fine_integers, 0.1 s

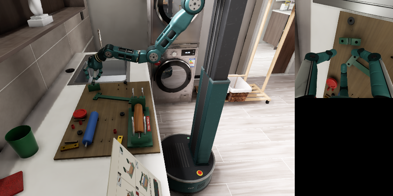R 688 -38 120, 33 -3 -94, -91 24 -33, 46, tips 0 -31 152, 27 16 153, -27 16 153. Base. Camera 364 1038 672, -3 -83 -56, -100 5 -2
68810,-3822,12020,-17685,22641,-3394,4613,0,-3099,15236,2724,1573,15261,-2741,1582,15258,0,0,0

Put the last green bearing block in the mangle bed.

69615,-7013,10233,-17257,22652,-3383,4629,0,-3150,15238,2743,1526,15266,-2724,1588,15262,-24,0,1
